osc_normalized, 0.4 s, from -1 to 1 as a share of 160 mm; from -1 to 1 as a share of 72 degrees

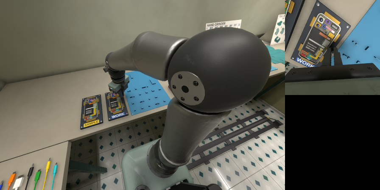R 401 119 46, 4 3 -100, 62 -78 0, 7. Camera 5 124 485, 61 -22 -76, -33 -94 0

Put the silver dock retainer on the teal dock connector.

[-0.116, 0.089, 0.008, 0.003, -0.025, -0.467, 0.90]
